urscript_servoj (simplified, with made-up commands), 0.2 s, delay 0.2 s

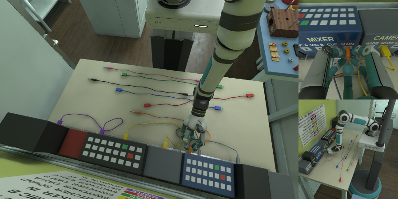R joints -29 64 113 32 -53 142, 612 189 60, 83 -2 -56, -47 -58 -67, 26, tips 0 -28 146, 27 -9 147, 9 11 146, 12 -17 93, -14 -5 145. Torso joints 856. Base. Camera 708 59 735, -39 -15 -91, -22 97 -7
servoj([-0.5145, 1.1148, 1.9755, 0.5621, -0.9331, 2.4771])
rq_move(213)
set_thumb([0.000, -0.028, 0.146])
set_index([0.027, -0.009, 0.147])
set_middle([0.009, 0.011, 0.146])
set_ring([0.012, -0.017, 0.093])
set_little([-0.014, -0.005, 0.145])
set_torso([0.856])
set_base([0.000, 0.000, 0.0000])

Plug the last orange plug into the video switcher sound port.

servoj([-0.5149, 1.1091, 1.9815, 0.5626, -0.9335, 2.4773])
rq_move(215)
set_thumb([0.000, -0.028, 0.147])
set_index([0.027, -0.009, 0.146])
set_middle([0.007, 0.009, 0.147])
set_little([-0.012, -0.004, 0.146])
